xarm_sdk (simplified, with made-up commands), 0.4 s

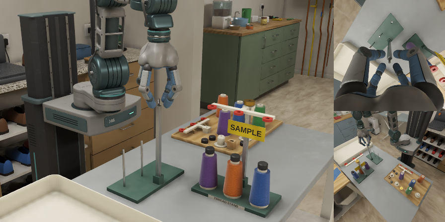R 520 -192 1075, 0 0 -100, 100 -3 0, 36, tips 0 -27 157, 27 0 158, 0 28 158, -27 0 158. Base. Camera 1130 -1015 1398, -55 77 -33, 81 58 1
arm.set_servo_cartesian([519.7, -191.6, 1075.4, -179.9, -0.2, 88.4])
arm.set_gripper_position(190)
arm.move_thumb(0.0, -27.2, 157.4)
arm.move_index(27.2, 0.0, 157.7)
arm.move_middle(0.0, 27.6, 157.8)
arm.move_ring(-27.1, 0.0, 157.7)
base.move(0.0, 0.0, 0.0)

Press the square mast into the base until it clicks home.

arm.set_servo_cartesian([519.9, -191.7, 1012.6, -180.0, -0.2, 88.4])
arm.set_gripper_position(187)
arm.move_thumb(0.0, -26.9, 157.6)
arm.move_index(27.1, 0.0, 157.8)
arm.move_middle(0.0, 27.5, 157.9)
arm.move_ring(-27.0, 0.0, 157.7)
